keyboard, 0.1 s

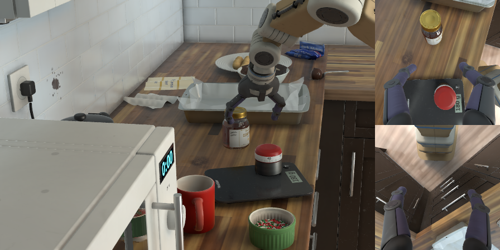R 560 504 1526, 0 100 0, -85 0 -52, 126, tips 0 -74 146, 0 74 147. L 138 514 1405, -6 85 52, 99 -1 13, 90, tips 0 54 146, 0 -53 147. Camera 639, -1 35 94, 100 4 0

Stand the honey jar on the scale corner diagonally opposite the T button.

L> a6 r1 w19 i1 e1
